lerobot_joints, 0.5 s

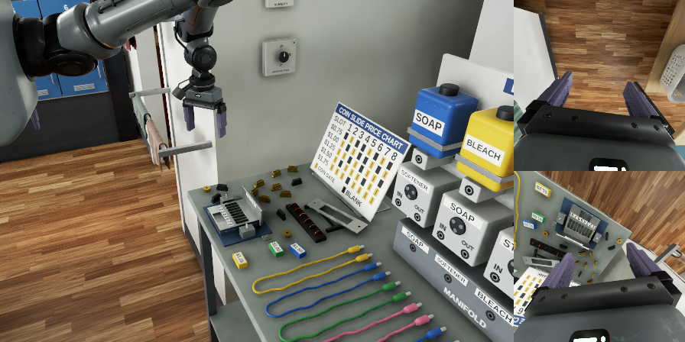R joints 46 127 -69 134 -61 7 145, 173 -533 298, 0 0 -100, 67 74 0, 94. L joints 33 -12 -12 74 -11 -109 27, 579 58 200, 0 0 -100, 0 100 0, 94. Torso joints 721. Base. Camera -890 -394 786, 83 -22 -51, -27 -96 -1
{"right_j1.pos": 45.6, "right_j2.pos": 126.8, "right_j3.pos": -69.0, "right_j4.pos": 133.6, "right_j5.pos": -61.0, "right_j6.pos": 6.8, "right_j7.pos": 145.4, "right_grip.pos": 100, "left_j1.pos": 33.0, "left_j2.pos": -12.2, "left_j3.pos": -11.8, "left_j4.pos": 73.6, "left_j5.pos": -10.9, "left_j6.pos": -108.7, "left_j7.pos": 26.9, "left_grip.pos": 100, "t1.pos": 720.8, "forward.pos": 0.0, "left.pos": 0.0, "turn_left.pos": 0.0}

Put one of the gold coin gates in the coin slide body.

{"right_j1.pos": 45.7, "right_j2.pos": 126.9, "right_j3.pos": -69.1, "right_j4.pos": 133.7, "right_j5.pos": -60.9, "right_j6.pos": 6.7, "right_j7.pos": 145.4, "right_grip.pos": 100, "left_j1.pos": 33.0, "left_j2.pos": -12.2, "left_j3.pos": -11.9, "left_j4.pos": 73.6, "left_j5.pos": -10.9, "left_j6.pos": -108.7, "left_j7.pos": 27.0, "left_grip.pos": 100, "t1.pos": 720.8, "forward.pos": -9.3, "left.pos": -10.0, "turn_left.pos": 5.8}
